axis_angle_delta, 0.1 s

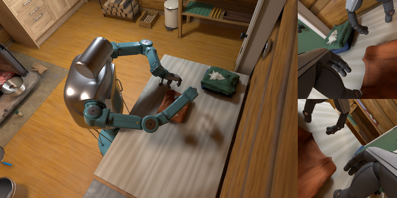R 639 -17 104, 7 -3 -100, 30 95 0, 48, tips 15 15 124, 21 78 125, 4 78 125. L 531 102 96, 0 0 -100, -97 -24 0, 45, tips 15 -17 124, 21 -77 126, 4 -77 125. Base. Camera 479 -741 1223, -9 55 -83, 99 0 -11

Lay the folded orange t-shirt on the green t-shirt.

right position: -0.9 1.3 -0.7; rotation: 0.04 0.46 0.88 3.4; gripper: 4.8; thumb: 0.0 0.0 0.0; index: 0.0 0.0 0.0; middle: 0.0 0.0 0.0
left position: -1.2 -1.1 -0.2; rotation: 0.06 0.01 1.00 8.0; gripper: 4.6; thumb: 0.0 0.1 0.0; index: 0.0 0.0 0.0; middle: 0.0 0.0 0.0
base: 0.0 0.0 0.0
